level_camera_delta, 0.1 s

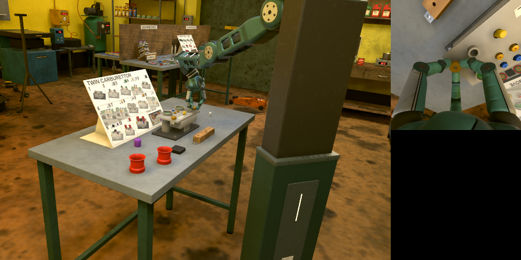R 22 434 1510, 1 100 1, -99 0 14, 21, tips 0 -19 152, 15 9 151, -16 10 152. Base. Camera 545, 2 35 94, 100 -7 0

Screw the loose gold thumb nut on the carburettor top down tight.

R502500500500482501499t500499500i501500500m499500500 B500500500
